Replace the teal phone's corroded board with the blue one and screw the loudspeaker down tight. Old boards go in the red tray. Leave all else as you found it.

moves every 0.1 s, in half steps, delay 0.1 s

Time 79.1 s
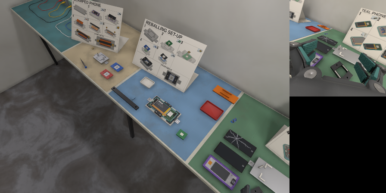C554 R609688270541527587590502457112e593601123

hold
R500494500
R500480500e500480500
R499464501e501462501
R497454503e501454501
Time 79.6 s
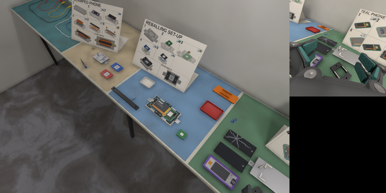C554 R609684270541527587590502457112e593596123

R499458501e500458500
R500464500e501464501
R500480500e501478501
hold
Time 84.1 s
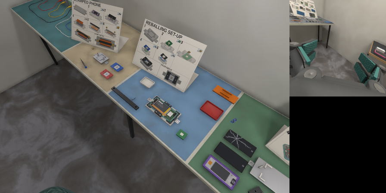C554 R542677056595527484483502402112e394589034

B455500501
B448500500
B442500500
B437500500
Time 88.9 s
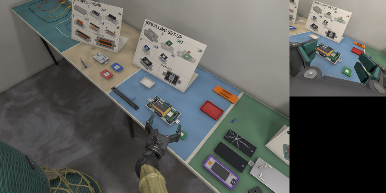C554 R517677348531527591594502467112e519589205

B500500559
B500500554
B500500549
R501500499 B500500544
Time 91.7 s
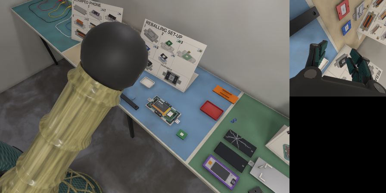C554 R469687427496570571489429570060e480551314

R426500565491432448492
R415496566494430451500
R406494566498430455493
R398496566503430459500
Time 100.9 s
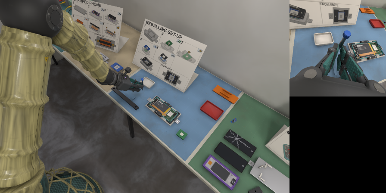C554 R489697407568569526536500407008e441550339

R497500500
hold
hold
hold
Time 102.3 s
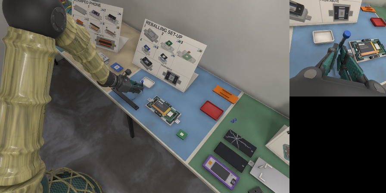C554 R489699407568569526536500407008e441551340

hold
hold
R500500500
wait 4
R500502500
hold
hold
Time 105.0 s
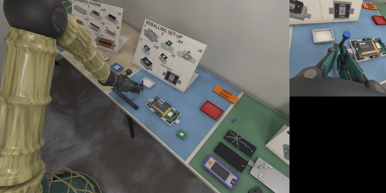C554 R489699407563574524536500407008e445549337

R499500499490500526500
R500502500490500526500
R500502500491500527500
R500502500491500527500
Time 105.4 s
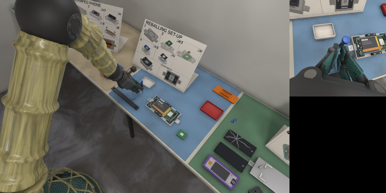C554 R488698407548586518536500407008e459549328

R501504499488500527500
R501502499488500527500
R501504499490500529500
R501502499490500529500
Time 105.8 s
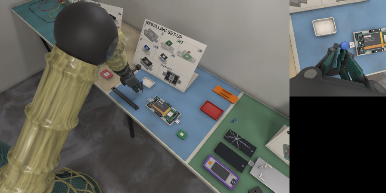C554 R488697407531594512536500407008e479554318

R501502499490498529500
R503504500490498529500
R503504500490500529500
R501502499488500527500
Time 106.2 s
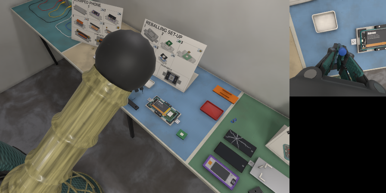C554 R489695407512599505536500407008e495563311

R501504499491500522500
hold
R500506500497500506500
hold
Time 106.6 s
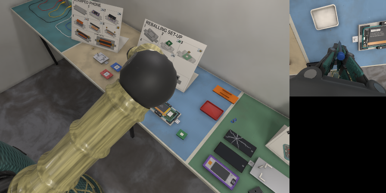C554 R489695407501600501536500407008e501568309

hold
R500474500
R503450497500506500500
R510446493500528500500
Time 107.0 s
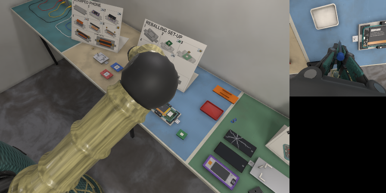C554 R489693407500600500536500407008e501568308

R516460485500554500500
R522480485499572499500
R525492482497580500500
R528496482500584500500
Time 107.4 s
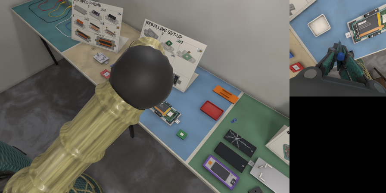C554 R493685404500600500494500400008e495559304

R529498480500586500500e469472501
R527498479499586499500e468472506
R526498481499584499500
R528498482499584499500
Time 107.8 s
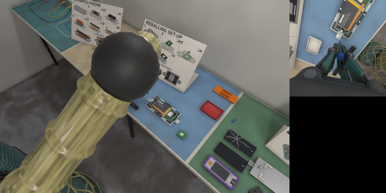C554 R499684399500600500435500424008e488552305

R528498482500584500500
R528498482500584500500
R526496481499584499500
R526496481499584499500
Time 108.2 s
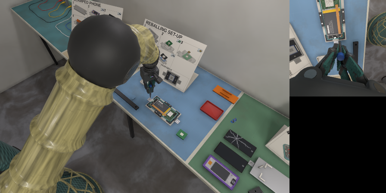C554 R505684395499600500402499478008e479547308

R526498481499584499500
R528498482499582499500
R526498483499578499500
R522498485499566499500
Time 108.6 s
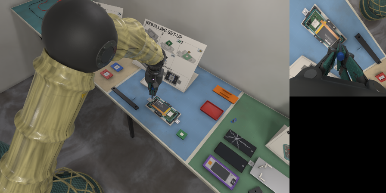C554 R511683391500600500408500540008e470544313

R516498488499550499500
R508500494500526500500
R501500499500508500500
R499500499
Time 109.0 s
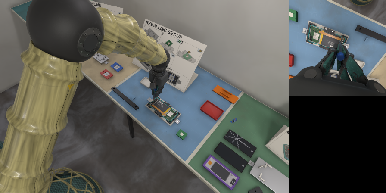C554 R514683389500600500425500566008e467544316

hold
hold
hold
R500510500
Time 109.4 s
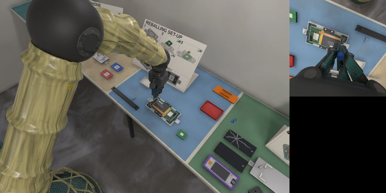C554 R514683389500600500425500566008e467544316

R501522501
R501528501
R500524503
R500512503
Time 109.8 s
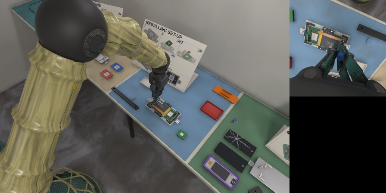C554 R515689390500600499425500566008e468546318

R500504500
hold
hold
hold
hold
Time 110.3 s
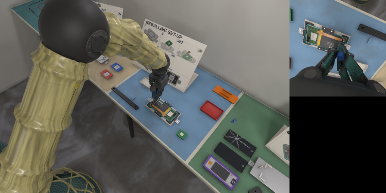C554 R515689390500600500425500566008e469547319

R500498500500508500500
R504498496500546500500
R508498488500586500500
R508500486500606500500
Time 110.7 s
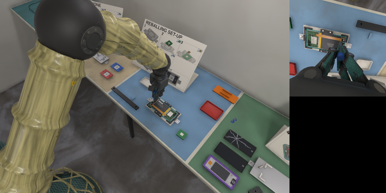C554 R516689388500600500450500587008e463546322

R505500483499608499500
R502498483499608499500e437502542
R496498483499608499500
R491498483499606499500
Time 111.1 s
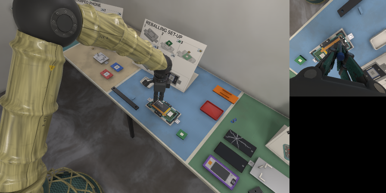C554 R516689385500600500530500595008e450547332

R487500485499608499500
R484500491499608499500
R480500492500608500500
R479498497501606499500
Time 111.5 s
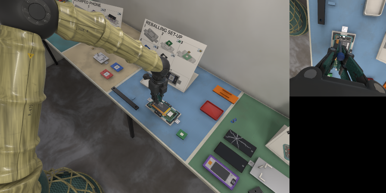C554 R513689382500600500590500543008e434551342

R477498498499606499500
R478500504499598499500e446524532
R479500508500590500500e475506510
R483500509500588500500e497494494
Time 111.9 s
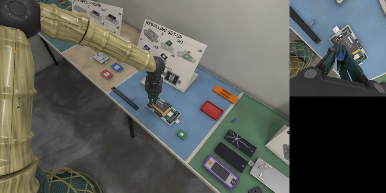C554 R508689383500600500596500471008e422555349

R485500513500588500500e498494493
R485498516500580500500e501494493
R489498509500550500500e503494494
Re504496496
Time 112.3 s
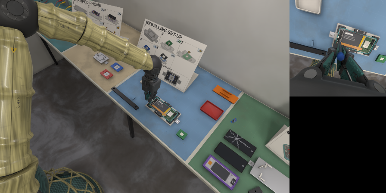C554 R505689386500600500566500425008e422554348

hold
hold
hold
R500500500
R501502501
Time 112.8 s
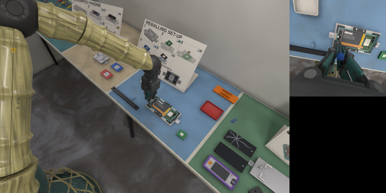C554 R506689385500600500566500425008e422554347

R503504503
hold
hold
R499498499
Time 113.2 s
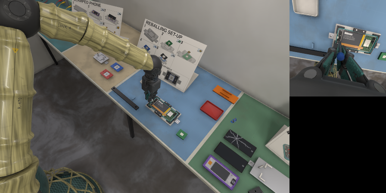C554 R506690386500600500566500425008e423554348

hold
hold
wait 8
R501500499500492500500
R503500497500478500500
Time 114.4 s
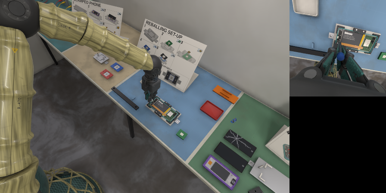C554 R506690386500600500568500426008e423554347

R505500494500466500500
R505500494500462500500
R507502495500462500500
R506502497500462500500
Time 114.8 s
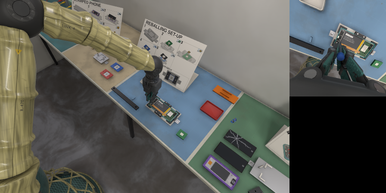C554 R507690385500600500585500447008e429551344

R506500497500462500500
R507498495500464500500
R507500495500464500500
R508500497500462500500
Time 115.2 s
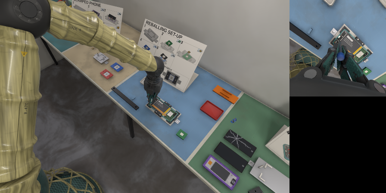C554 R509690384500600500596500473008e435549340

R510500498500462500500
R510500498501464501500
R508500500501464501500
R509500502500464500500
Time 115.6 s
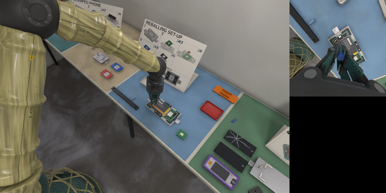C554 R511690383500600500600500497008e440547337

R507502504500462500500
R506500503500462500500
R507500501500462500500
R507500501500464500500
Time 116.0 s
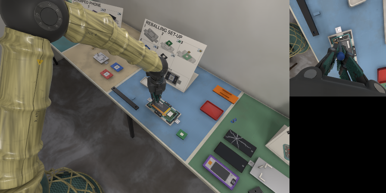C554 R513690384500600500596500529008e447546332

R506500503500464500500
R506502503500462500500
R507502504500462500500
R506500505500464500500
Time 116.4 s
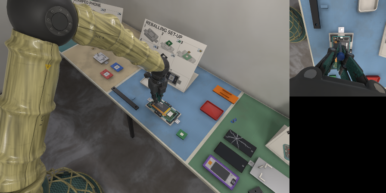C554 R514690385500600500584500555008e453546329

R506500505500464500500
R506502505500462500500
R506502505500462500500
R505500507500462500500
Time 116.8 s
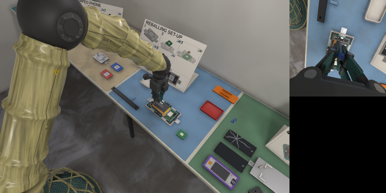C554 R516690386500600500565500576008e458546326

R505502507501464501500
R503502508501464501500
R503500508501462499500
R503502508501462499500
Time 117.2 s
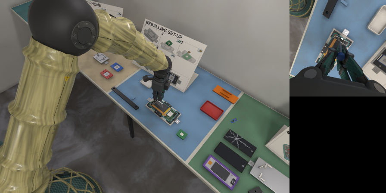C554 R517690387500600500541500591008e464547322

R502502510500464500500
R502502507500464500500
R502502507500462500500
R500502508500462500500
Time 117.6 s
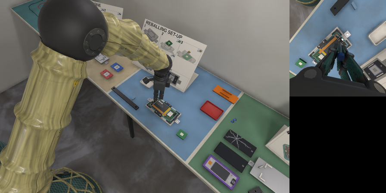C554 R517690389500600500514500599008e469548320

R500500508500464500500
R498500509503464500500
R498502509503462500500
R498502509500462500500
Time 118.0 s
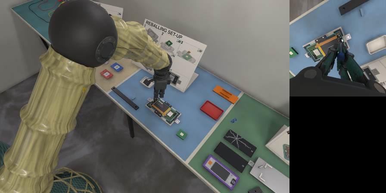C554 R517690391500600500486500599008e473549317

R498500509500464500500
R498502509500464500500
R496502507501462501500
R496500507501464501500
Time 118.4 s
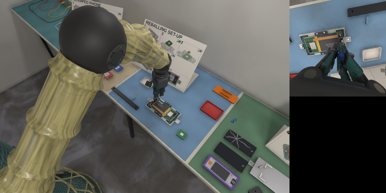C554 R517690393500600499462501592008e477550315

R496500507503464500500
R493502507501462499500
R493502507500462500500
R493502507500464500500
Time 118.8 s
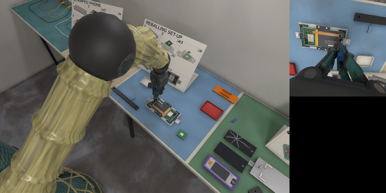C554 R516690394500600499434501575008e482552312

R495502506501464501500
R493502505501462501500
R494502503501472501500
R496502502500488500500
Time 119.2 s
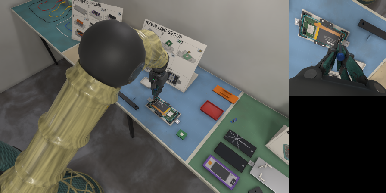C554 R515690395500600500418500558008e485553310

hold
hold
hold
R497502500501492501500
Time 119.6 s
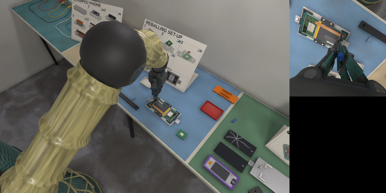C554 R514690395500600500417500555008e486553310

R494502503501476501500
R492502503500466500500
R492502503500462500500
R492502503500460500500
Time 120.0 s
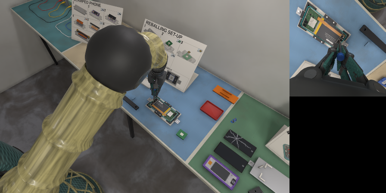C554 R513690396500600500406500535008e489555308

R492502500501462501500
R492502500501462501500
R490502499500462500500
R490502499500460500500
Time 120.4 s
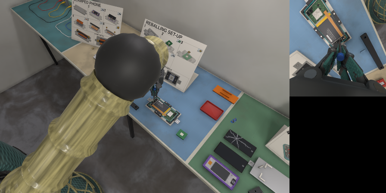C554 R511690396500600500400500506008e492557305

R490502499500460500500
R491502498500462500500
R491502498500462500500
R493502496500462503500
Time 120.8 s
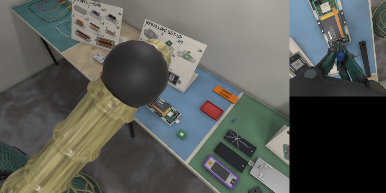C554 R509690396501600500403501476008e496558303

R491502495500462503500
R491500495500460500500
R491500495500460500500
R493502496500462500500
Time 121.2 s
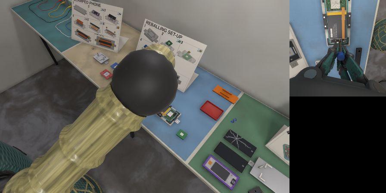C554 R508690395500600500414500449008e500561299

R494502495500462500500
R495502493501462501500
R495502493501462501500
R495500493499462501500
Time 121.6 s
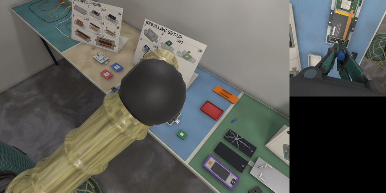C554 R507690394500600501432501426008e504563296

R495502493499460501500
R495502493500460500500
R497500492500462500500
R498500493500462500500
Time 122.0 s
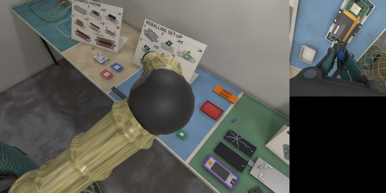C554 R506690392500600500457500410008e507566292

R497500494500460500500
R497502494500462500500
R498502493500462500500
R498500493500460500500
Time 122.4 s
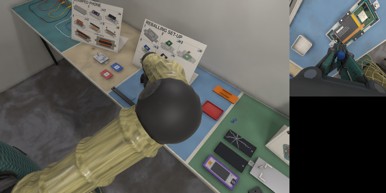C554 R506690391500600500481500402008e509568290

R498500493501460501500
R498500493501462501500
R498500493500462500500
R500500494500462500500
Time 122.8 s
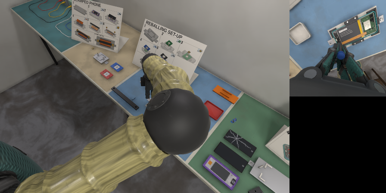C554 R506690389501600500515500401008e513571286

R501500493499462501500
R501500493499462501500
R503500494501460501500
R503500494501460501500
